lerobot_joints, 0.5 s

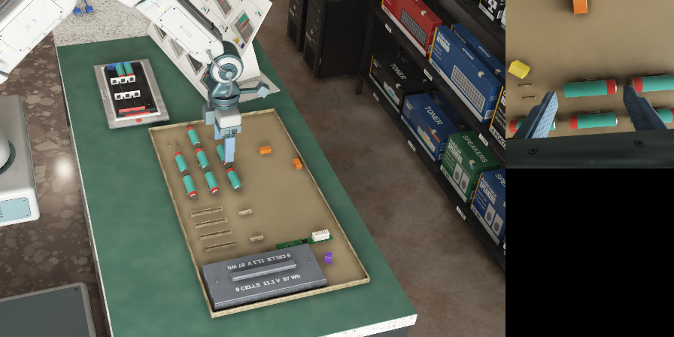R joints 7 40 2 99 -2 40 -3, 591 -46 46, 1 0 -100, 0 -100 0, 75. Torso joints 548. Base. Camera 219 -1300 1105, 25 71 -65, 95 -30 4
{"j1.pos": 6.9, "j2.pos": 40.4, "j3.pos": 2.4, "j4.pos": 99.2, "j5.pos": -1.9, "j6.pos": 39.8, "j7.pos": -3.4, "grip.pos": 68, "t1.pos": 547.8, "forward.pos": 0.0, "left.pos": 0.0, "turn_left.pos": 0.0}

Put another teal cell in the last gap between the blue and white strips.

{"j1.pos": 6.8, "j2.pos": 42.1, "j3.pos": 2.3, "j4.pos": 99.4, "j5.pos": -2.0, "j6.pos": 37.8, "j7.pos": -3.4, "grip.pos": 68, "t1.pos": 547.9, "forward.pos": 0.1, "left.pos": 0.0, "turn_left.pos": 0.0}
